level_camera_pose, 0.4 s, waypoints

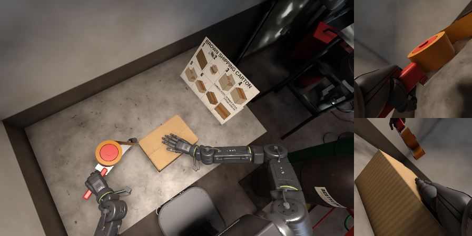R 71 1004 195, -38 91 18, -83 -42 38, 24, tips 44 88 62, 22 121 81, 4 129 85, -15 122 82, -34 104 70. L -273 863 44, -41 87 27, 52 47 -71, 0, tips 3 -24 100, 16 -26 78, 5 -25 70, -7 -20 67, -15 -23 66. Base. Camera 1821, 8 94 34, 100 -8 0
R518751299462591518417458538024t500500500i500500500m500500500r500500500l500500500 L432716261459587527552547429000t500500500i500500500m500500500r500500500l500500500 B500500500

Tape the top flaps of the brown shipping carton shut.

R518754299466593516416462539009t500499501i500496504m501487512r500495505 L445702271448573544522562424000t500499500i500499498m500500495r500501495l502500497
